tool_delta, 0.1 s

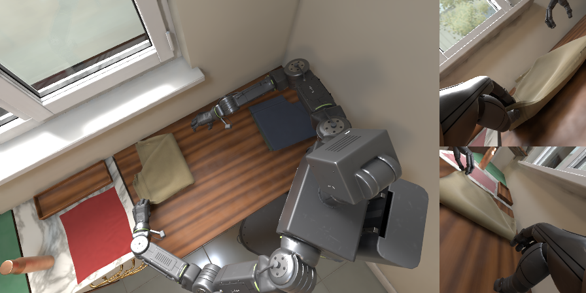R -135 982 486, -24 97 -4, -96 -25 -15, 57, tips 12 5 104, 18 74 105, 3 74 105, -10 74 102, -24 75 92. L -372 1033 143, -12 85 51, 19 52 -83, 0, tips 13 -40 101, 16 -52 106, 3 -49 105, -11 -44 103, -23 -45 92. Base. Camera 1068, -5 93 37, 100 5 0

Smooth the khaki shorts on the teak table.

R500500500500500500501t500500500i500500500m500499500r500500500l500501500 L500505508500500500500t504476484i501522490m501509495r500500500l500500500 B500500500
